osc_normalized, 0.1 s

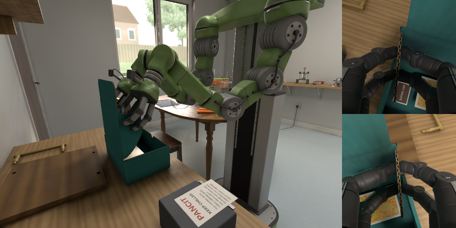R 667 -126 192, 66 -14 -74, -23 -97 -2, 0, tips 18 -8 142, 18 6 142, -18 8 143, -18 -6 141. L 658 85 190, 65 19 -74, 30 -95 2, 0, tips 19 7 143, 18 -7 143, -18 -9 144, -18 4 142. Base. Camera 785 536 352, -50 -82 -28, -85 53 -4

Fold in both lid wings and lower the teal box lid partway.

[-0.043, -0.003, -0.018, 0.005, -0.099, 0.001, 1.00, 0.000, 0.000, 0.000, 0.000, 0.000, 0.000, 0.000, 0.000, 0.000, 0.000, 0.000, 0.000, -0.044, 0.001, -0.016, 0.006, -0.098, 0.001, 1.00, 0.000, 0.000, 0.000, 0.000, 0.000, 0.000, 0.000, 0.000, 0.000, 0.000, 0.000, 0.000, 0.000, 0.000, 0.000]
